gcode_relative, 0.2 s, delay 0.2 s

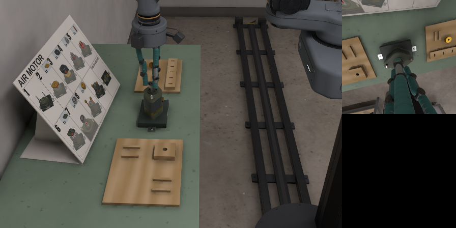R 592 -23 125, 0 0 -100, 50 -87 0, 26. Base. Camera 457 1156 874, 5 -80 -60, -100 -5 -2

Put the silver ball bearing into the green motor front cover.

G91 G1 X0.4 Y-0.9 Z-3.0 A0.0 B0.0 C0.0 S18.0
